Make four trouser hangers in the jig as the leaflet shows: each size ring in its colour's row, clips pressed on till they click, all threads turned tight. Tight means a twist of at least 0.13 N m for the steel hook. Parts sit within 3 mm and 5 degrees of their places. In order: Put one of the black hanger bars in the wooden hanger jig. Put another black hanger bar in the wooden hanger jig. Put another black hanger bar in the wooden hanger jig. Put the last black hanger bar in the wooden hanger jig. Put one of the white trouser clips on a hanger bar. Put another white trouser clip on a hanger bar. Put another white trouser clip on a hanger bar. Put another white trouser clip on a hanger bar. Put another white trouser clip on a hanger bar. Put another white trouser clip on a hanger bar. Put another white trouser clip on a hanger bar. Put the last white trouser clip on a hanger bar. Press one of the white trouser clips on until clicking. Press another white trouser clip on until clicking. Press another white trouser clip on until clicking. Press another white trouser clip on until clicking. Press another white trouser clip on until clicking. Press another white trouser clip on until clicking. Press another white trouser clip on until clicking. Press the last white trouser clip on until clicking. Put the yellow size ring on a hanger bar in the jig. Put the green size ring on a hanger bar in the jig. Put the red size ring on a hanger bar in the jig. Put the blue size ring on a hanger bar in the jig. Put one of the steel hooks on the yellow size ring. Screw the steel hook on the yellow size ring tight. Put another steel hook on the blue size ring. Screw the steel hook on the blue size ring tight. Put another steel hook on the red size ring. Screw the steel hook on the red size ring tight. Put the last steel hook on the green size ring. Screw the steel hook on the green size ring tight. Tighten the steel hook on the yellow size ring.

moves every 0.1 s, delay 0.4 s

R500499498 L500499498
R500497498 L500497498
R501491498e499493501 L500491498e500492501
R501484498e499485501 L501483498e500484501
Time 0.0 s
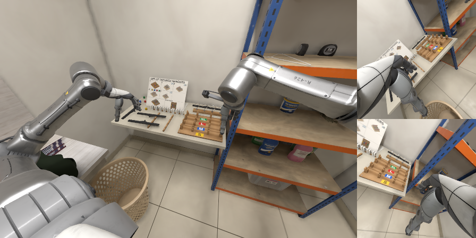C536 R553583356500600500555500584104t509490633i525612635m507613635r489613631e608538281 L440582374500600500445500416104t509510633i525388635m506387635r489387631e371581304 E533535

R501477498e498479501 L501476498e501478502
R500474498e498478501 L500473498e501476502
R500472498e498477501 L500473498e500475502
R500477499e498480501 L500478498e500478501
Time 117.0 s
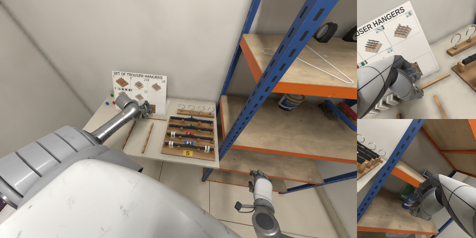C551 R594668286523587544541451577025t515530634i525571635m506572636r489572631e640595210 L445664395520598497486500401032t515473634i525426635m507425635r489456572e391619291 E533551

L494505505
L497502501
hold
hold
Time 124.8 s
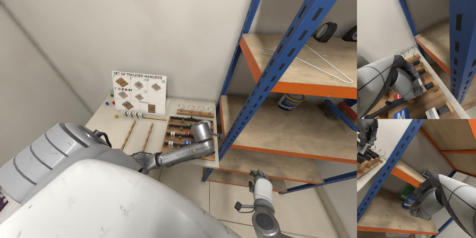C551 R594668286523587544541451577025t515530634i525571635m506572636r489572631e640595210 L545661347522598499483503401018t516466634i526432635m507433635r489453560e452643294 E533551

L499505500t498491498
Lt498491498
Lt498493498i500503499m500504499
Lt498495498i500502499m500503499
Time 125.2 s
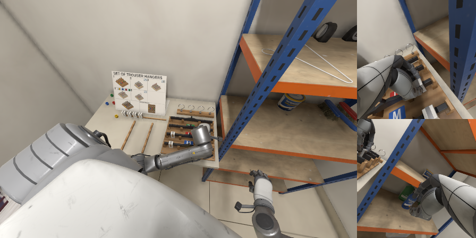C551 R594668286523587544541451577025t515530634i525571635m506572636r489572631e640595210 L545667347521598499483503401018t516466634i525432635m507433635r489453560e451643292 E533551

Lt498496499i500501500m500502499r500501502
Lt498496499r500501503
Lt499492498i500503499m500504498r500501503
Lt499495499i500502499m500502499r500500501e498498505
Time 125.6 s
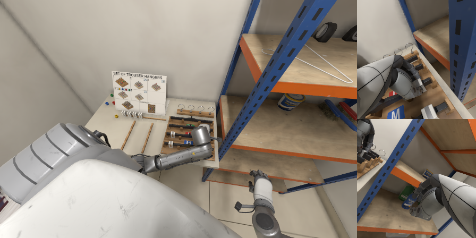C551 R594668286523587544541451577025t515530634i525571635m506572636r489572631e640595210 L545668347522598499483503401019t516467634i525432635m507433636r489453560e450644291 E533551

L499499500500501500500t500499500i500500499m500501500r500499498
Lt500501500i500499500m500499500
Lt500501500i500499500
Lt500501500i500498501m500499500
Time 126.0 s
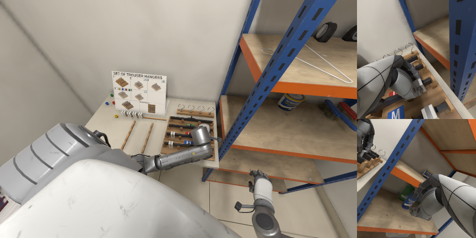C551 R594668286523587544541451577025t515530634i525571635m506572636r489572631e640595210 L545668347522598499483503401019t516467634i526432635m507433635r489455563e450644291 E533551

Lt500501500i500498500m500498500
L498494499t499504500i500495500m500495500
L498482499m500494500r500502504
L494474502500499500500r500503507
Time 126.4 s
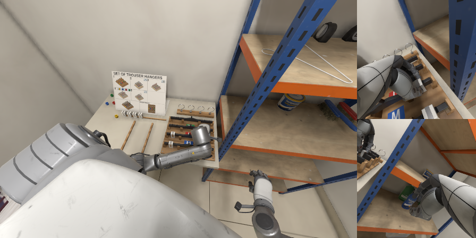C551 R594668286523587544541451577025t515530634i525571635m506572636r489572631e640595210 L545668347522598499482503402022t515469634i526431635m507431635r489454561e450643293 E533551

L485475506r500503507
L475480511500500501500t500501500r500501505
L466485515500500502500r500500503
L458490519500500503500r500500502e471494511
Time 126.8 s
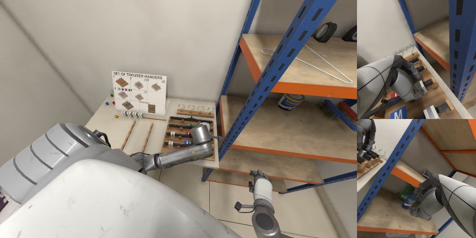C551 R594668286523587544541451577025t515530634i525571635m506572636r489572631e640595210 L545663347522598499482503402030t515472634i526426635m507426635r489455563e450643293 E533551

L453493521500499503500e465492511
L450496523500499502500r500500501e462490508
L449499523500499503500e461489504
L449500523e461488503
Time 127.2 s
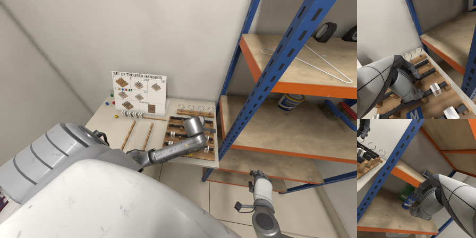C551 R594668286523587544541451577025t515530634i525571635m506572636r489572631e640595210 L533655352520598499483503402032t515473634i526426635m507425636r489457570e445642296 E533551

L450502523501500503500e462486502
L450504523501500503500e463485500
L450505523500499503500e464484499
L450506523500499503500e466483499
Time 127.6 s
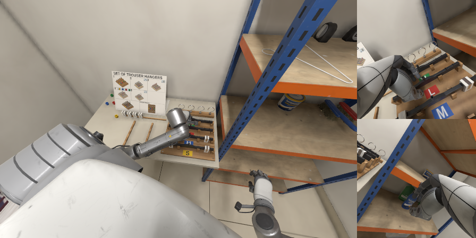C551 R594668286523587544541451577025t515530634i525571635m506572636r489572631e640595210 L513654362516599499484502401032t515473634i526426635m507425636r489457571e429638299 E533551

L450506523e467482498
L450506522501499502500e469482497
L450506522501499503500
L451506522500499503500
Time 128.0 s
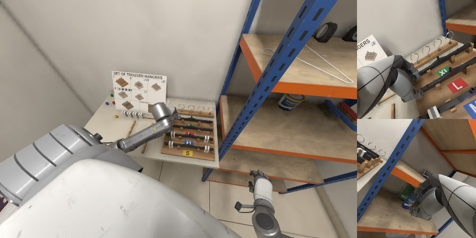C551 R594668286523587544541451577025t515530634i525571635m506572636r489572631e640595210 L491656372512599499484501401032t515473634i526426635m507425636r489457571e413631298 E533551

L451506522500499503500
L451506522501500503500
L450506522501500503500
L452505522501499503500
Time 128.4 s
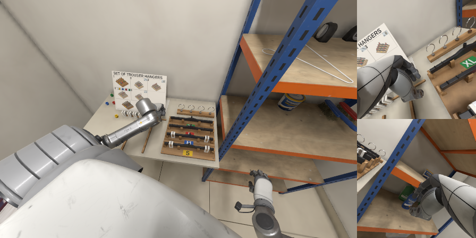C551 R594668286523587544541451577025t515530634i525571635m506572636r489572631e640595210 L470659382509600500485501401032t515473634i526426635m507425636r489457571e399623297 E533551

L454505521
L461504517501499502500
L472503512
L480502508500500502500
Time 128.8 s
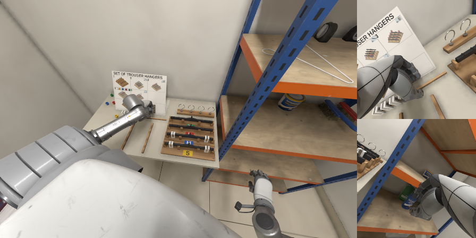C551 R594668286523587544541451577025t515530634i525571635m506572636r489572631e640595210 L448662392505600500485500401032t515473634i526426635m507425636r489457571e389615296 E533551

L485502506
L488502505e498494504
L489505504501499501500e499496503
L492505502e501500502
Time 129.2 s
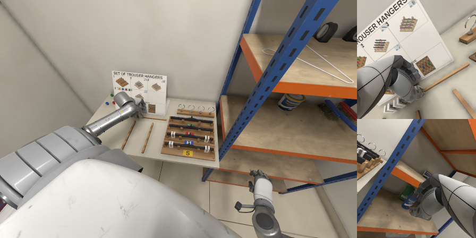C551 R594668286523587544541451577025t515530634i525571635m506572636r489572631e640595210 L433664399503600500486500401032t515473634i526426635m507425636r489457571e385610297 E533551

L496503500e501502501
Le501501501
hold
hold
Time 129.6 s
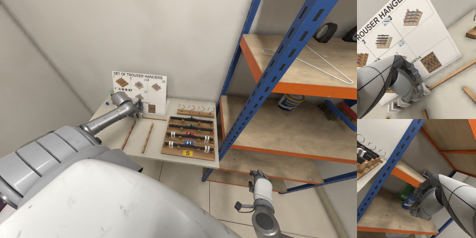C551 R594668286523587544541451577025t515530634i525571635m506572636r489572631e640595210 L428667402501600500487500401032t515473634i526426635m507425636r489457571e383607298 E533551

hold
hold
hold
L502498498
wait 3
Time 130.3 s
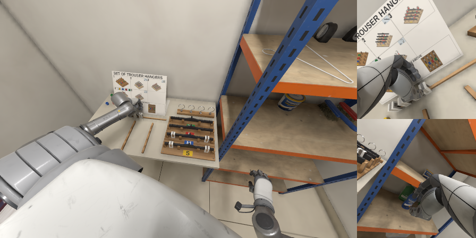C551 R594668286523587544541451577025t515530634i525571635m506572636r489572631e640595210 L427667402501600500487501401032t515473634i526426635m507425636r489457571e383607298 E533551

L501506498500501501500
L501513498499501501500
L501515498
L500513499
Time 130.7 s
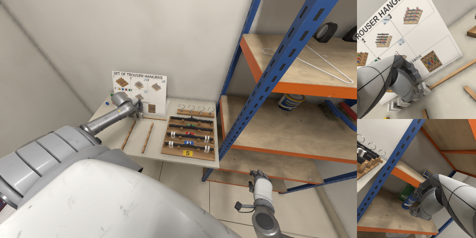C551 R594668286523587544541451577025t515530634i525571635m506572636r489572631e640595210 L428667402501600500487501401032t515473634i526426635m507425636r489457571e383608298 E533551

L500509499
L500504498
hold
hold
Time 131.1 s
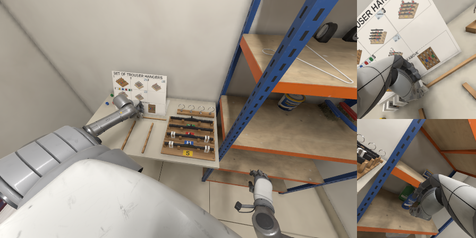C551 R594668286523587544541451577025t515530634i525571635m506572636r489572631e640595210 L428673402500600499486499401032t515473634i526426635m507425636r489457571e385609298 E533551

hold
Lt501496500i500503500m500504500
L500499499500501500500t501495500i500504500m500506500
Lt501495500i500504500
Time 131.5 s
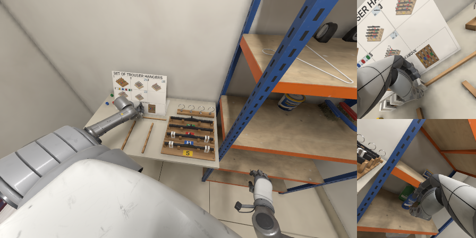C551 R594668286523587544541451577025t515530634i525571635m506572636r489572631e640595210 L428675402500600499486499401032t515473634i526426635m507425636r489457571e386611298 E533551

Lt501496500i500504500m500504500
Lt501489497i499505499m499506498r500500499
L500496499t503473490i498513496m499513494r500500497
L500484499t504465485i497517494m499517492
L502471499501499500500t503470488i498516495m499515493r500500497
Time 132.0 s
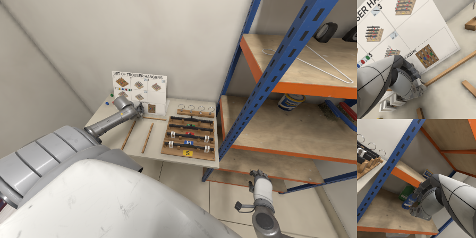C551 R594668286523587544541451577025t515530634i525571635m506572636r489572631e640595210 L428675402500600499485499401022t515468634i526430635m507430636r489457571e386610298 E533551

L506465496t502473489i498515495r500500497
L513467492t502476491i498513496m499513495r500500497
L525477487t501481493i499510497m500510496r500500497
L536487483499500500500t500485495i499508498m500508497r500499497
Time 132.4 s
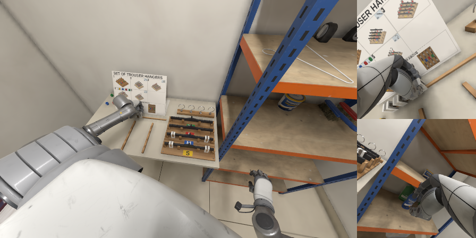C551 R594668286523587544541451577025t515530634i525571635m506572636r489572631e640595210 L428670402500600500485500401016t516464633i525431635m507432635r489457569e385609298 E533551

L544494480t500489497i500506499m500506498r500499497
L548496477t499491498i499505499m500505499r500499497
L550497476t499493498i500504499m500504499r500499498
L550497475t499495499i500502499m500503499
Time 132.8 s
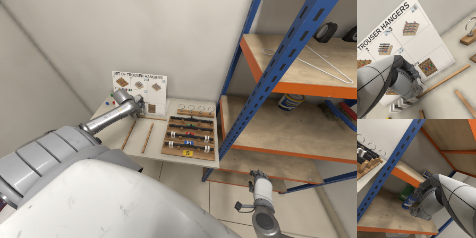C551 R594668286523587544541451577025t515530634i525571635m506572636r489572631e640595210 L436659398500600500486500401017t516465634i525431635m507432635r489457565e383607299 E533551

L551497476t499496499m500502499r500499500
L550497476t499497499i500501499r500499501e528518510
L550498476499501500500t499497499m500501499r500500502
L549498476t499495499i499502500m500503499r500501503
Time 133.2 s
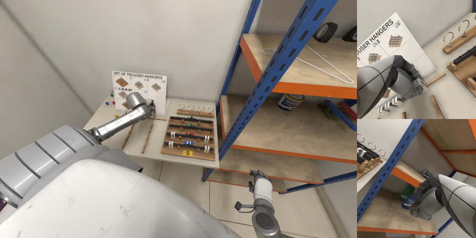C551 R594668286523587544541451577025t515530634i525571635m506572636r489572631e640595210 L456658389500600500486500401018t516466634i526431635m507432636r489455561e390614299 E533551

L546497478t499491497i499504499m500504498r500501501
L540497480t500484495i499507498m499508497
L530498485t500483494i499508497r500499498
L519498491t500483495i499508498m499509497r500499498
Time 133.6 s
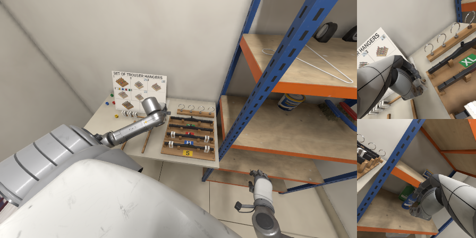C551 R594668286523587544541451577025t515530634i525571635m506572636r489572631e640595210 L478657379500600499485499401020t516467634i526431635m507432635r489454563e402623303 E533551

L508499495t500482494i499509497m500509496r500499498
Lt500480493i499510497m500510496r500499498
Lt500481494i499509497
Lt500482494m499509496
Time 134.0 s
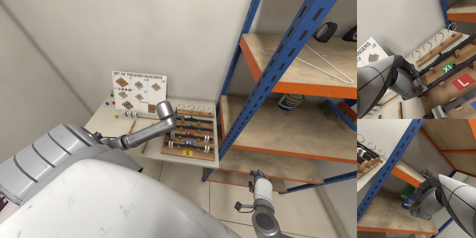C551 R594668286523587544541451577025t515530634i525571635m506572636r489572631e640595210 L493656372499600499485499401017t516465634i525432635m506432635r489455563e414630305 E533551

Lt499483495i498508498m499508497
Lt499484495
Lt499484495i499507498
Lt499485495m500507497
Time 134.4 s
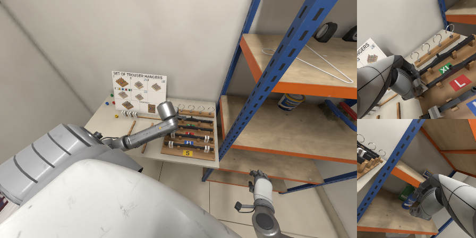C551 R594668286523587544541451577025t515530634i525571635m506572636r489572631e640595210 L495656371500600499485499401017t516465634i526432635m507433635r489453560e417630305 E533551

Lt499487496i499506498
L498500500t498488496i499506498m500506497
Lt498488497m500506498
Lt498487496
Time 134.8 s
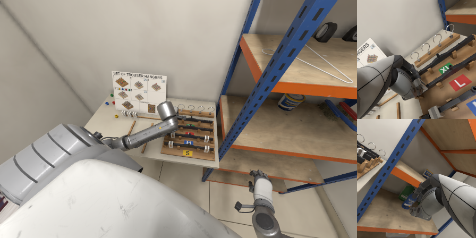C551 R594668286523587544541451577025t515530634i525571635m506572636r489572631e640595210 L494656371500600499485499401017t516465634i525432635m506433635r489453560e416630305 E533551

L500499499t499483495i499507498m500507497
Lt499484495
L500500499501501499500t498485495
L500502499502503498500t498486495
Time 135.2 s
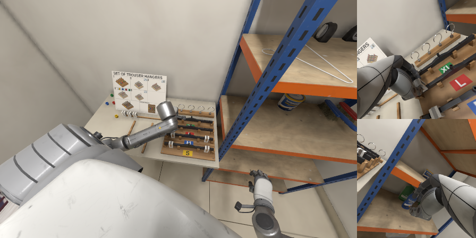C551 R594668286523587544541451577025t515530634i525571635m506572636r489572631e640595210 L494657371500600499485499401018t516466634i525432635m507433635r489453560e416630305 E533551

L500505500502503497500t498486496m499507498
L499509500t498485496
L499512499t498482494i499508497m499509497e497500497
L500515499t498483495i499508498m500508497
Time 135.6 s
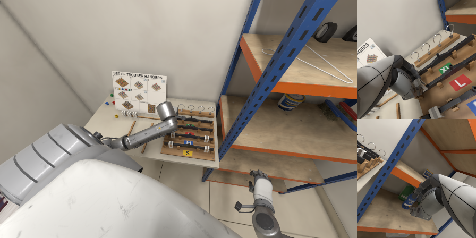C551 R594668286523587544541451577025t515530634i525571635m506572636r489572631e640595210 L494657371501600500484500401017t516466634i525432635m507433635r489453560e416630304 E533551

L500516499t498485495i500507498m500507497
L499514499t498487496i500506499
L499511499t497489497i499505499m499505498
L499509499t497490497
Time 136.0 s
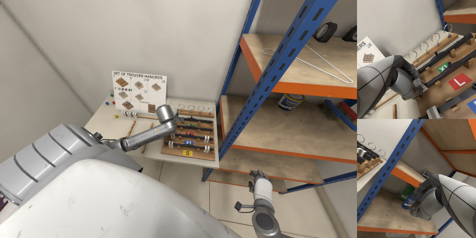C551 R594668286523587544541451577025t515530634i525571635m506572636r489572631e640595210 L494661372503600501482501402017t516466634i525432635m507433635r489453560e414630302 E533551

L500505499t497492498i499504499m500504499
L500501499t497494498i500503499m500503499
Lt497494498
Lt497495499i500502499r500501501
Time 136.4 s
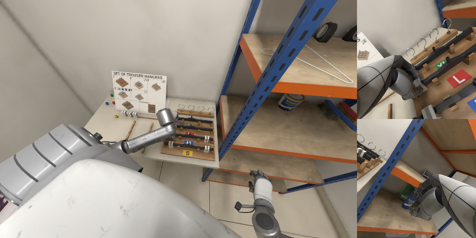C551 R594668286523587544541451577025t515530634i525571635m506572636r489572631e640595210 L494667372503600501482501402018t516466634i526432635m507432635r489453560e414631300 E533551

Lt498493498i500503499r500501502
Lt498489497i499505499m500505498r500500501
Lt498489497
L499499499500501500500t499495499i500502499m500503499
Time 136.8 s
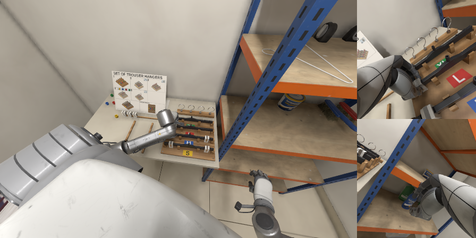C551 R594668286523587544541451577025t515530634i525571635m506572636r489572631e640595210 L495668372503600501482501402019t516467634i526432635m507432635r489453560e414632300 E533551

Lt500501500i501500500m499500500
Li500499500m500499500r500501500
Lt500501500i500499500m500499500
Lt500501500i500499500m500499500
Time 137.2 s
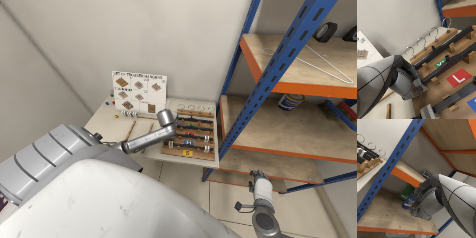C551 R594668286523587544541451577025t515530634i525571635m506572636r489572631e640595210 L495668372503600501482501402018t516466634i525432635m507432635r489454561e414632300 E533551

Lt500502500i500498500m500499500
L500493499t499505500i500495500m500495500
L499480500m500495500r500501504
L493474502r500501506
L484479506500499499500r500502507
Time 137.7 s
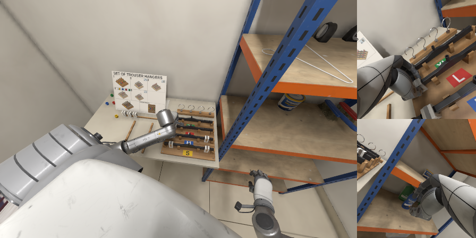C551 R594668286523587544541451577025t515530634i525571635m506572636r489572631e640595210 L494668372503600501481501402022t516468634i526430635m507431636r489455561e414631300 E533551

L473487510500499498500r500501506
L463494514499499497500e471484497
L456499516499499497500e467481495
L451502519499499497500e466480491
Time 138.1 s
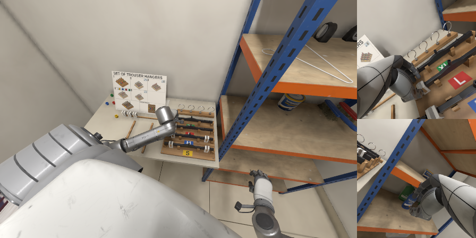C551 R594668286523587544541451577025t515530634i525571635m506572636r489572631e640595210 L493662372503600501481502402031t515473634i526425635m507426636r489456565e413630302 E533551

L448504520499499496500e467478490
L447504520500499496500
L447504520500499497500
L447504520500499497500
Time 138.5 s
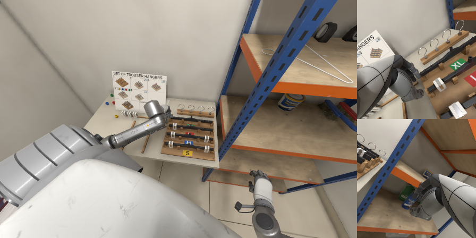C551 R594668286523587544541451577025t515530634i525571635m506572636r489572631e640595210 L479659378506600500483501401032t515473634i526425635m507425636r489457571e401624300 E533551

L447504521500499496500
L447504521500499496500
L449504519499499497500
L452504518499498497500
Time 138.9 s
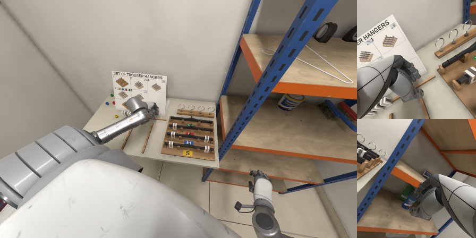C551 R594668286523587544541451577025t515530634i525571635m506572636r489572631e640595210 L457661387512599499484501401032t515473634i526425635m507425636r489457571e388614296 E533551

L460503515
L471501511500499499500
L480501507500500499500
L484501505
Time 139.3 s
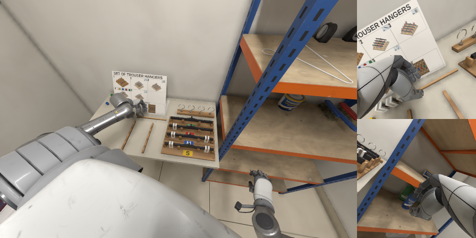C551 R594668286523587544541451577025t515530634i525571635m506572636r489572631e640595210 L435663396518598497485500401032t515473634i526425635m507425636r489457571e379604295 E533551

L486502504500499499500
L488504503
L492505502
L497502500
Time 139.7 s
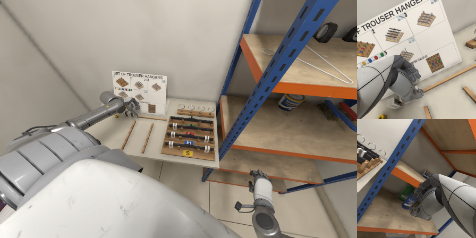C551 R594668286523587544541451577025t515530634i525571635m506572636r489572631e640595210 L422665402521598497486500401032t515473634i526425635m507425636r489457571e376598297 E533551

hold
L500498499501500500500
hold
hold
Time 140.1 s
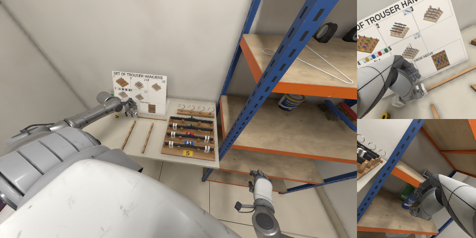C551 R594668286523587544541451577025t515530634i525571635m506572636r489572631e640595210 L417667403522597497487500401032t515473634i526425635m507425636r489457571e376597298 E533551

hold
hold
L501498498
L502498498
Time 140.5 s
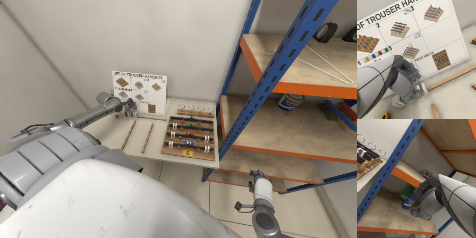C551 R594668286523587544541451577025t515530634i525571635m506572636r489572631e640595210 L416667404522598497487500401032t515473634i526425635m507425636r489457571e376597298 E533551

hold
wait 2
L501507499
L501514498
L501516498500501500500
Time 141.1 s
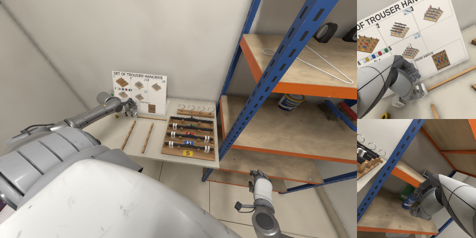C551 R594668286523587544541451577025t515530634i525571635m506572636r489572631e640595210 L417667403522598497487500401032t515473634i526425635m507425636r489457571e376597298 E533551

L500514499
L500509499
L500504498
hold
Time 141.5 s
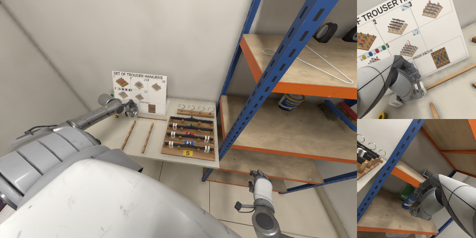C551 R594668286523587544541451577025t515530634i525571635m506572636r489572631e640595210 L417671403522598497487500401032t515473634i526425635m507425636r489457571e377599298 E533551

hold
hold
Lt501497500i500503500m500504500
L500498499500501500500t501495500i500505500m500506500
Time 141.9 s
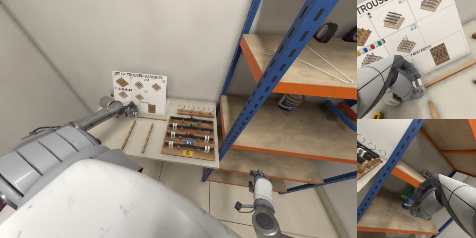C551 R594668286523587544541451577025t515530634i525571635m506572636r489572631e640595210 L417675403522598497486500401032t515473634i526425635m507425636r489457571e379601298 E533551

L500498499500500500500m500506500
Lt501496500i500505500
Lt501489497i499506498m500506497r500500499
L501496499500501501500t503472490i498513496m499514494r500500497
L501484499t504463483i497518493m499519491
